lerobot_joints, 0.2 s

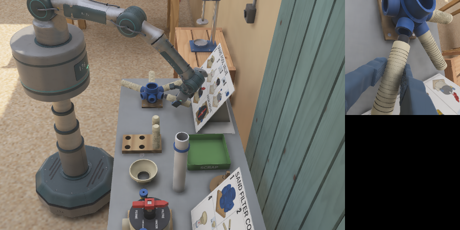R joints 4 86 49 28 73 -12, 641 63 70, -36 47 -80, 21 88 42, 32. Torso joints 398. Base. Camera 899 -1351 1192, -15 74 -65, 97 22 3
{"j1.pos": 4.4, "j2.pos": 86.4, "j3.pos": 48.9, "j4.pos": 27.7, "j5.pos": 72.9, "j6.pos": -12.2, "grip.pos": 36, "t1.pos": 398.4, "forward.pos": 0.0, "left.pos": 0.0, "turn_left.pos": 0.0}

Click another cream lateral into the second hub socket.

{"j1.pos": 4.4, "j2.pos": 85.6, "j3.pos": 52.1, "j4.pos": 28.0, "j5.pos": 70.7, "j6.pos": -13.4, "grip.pos": 0, "t1.pos": 398.5, "forward.pos": 0.1, "left.pos": 0.0, "turn_left.pos": 0.0}
